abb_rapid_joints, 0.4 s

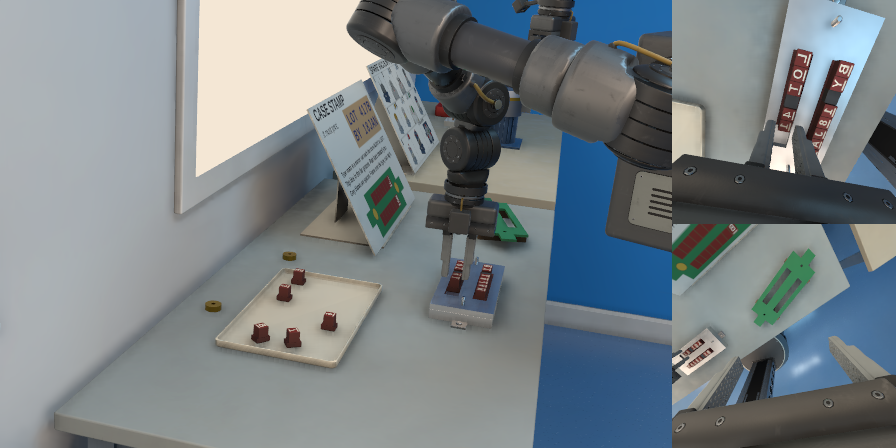R joints -35 140 50 110 -76 37 150, 466 -342 332, 0 0 -100, 0 -100 0, 110. L joints 103 5 -121 119 -58 -1 -48, 398 71 55, -1 0 -100, -93 -38 1, 23. Torso joints 767. Camera -222 1287 561, 55 -77 -31, -80 -60 7
T_ROB_R: MoveAbsJ [-35.3,140.1,49.6,110.3,-75.9,36.6,150.2], vmax, fine, tool0;
T_ROB_R: g_MoveTo 110.0;
T_ROB_L: MoveAbsJ [103.5,4.7,-120.7,118.9,-57.6,-1.4,-47.8], vmax, fine, tool0;
T_ROB_L: g_MoveTo 23.1;
Set_torso [767.1];

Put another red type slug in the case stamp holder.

T_ROB_R: MoveAbsJ [-35.3,140.2,49.7,110.4,-75.9,36.6,150.5], vmax, fine, tool0;
T_ROB_L: MoveAbsJ [106.6,17.0,-124.2,123.3,-57.0,-1.4,-49.2], vmax, fine, tool0;
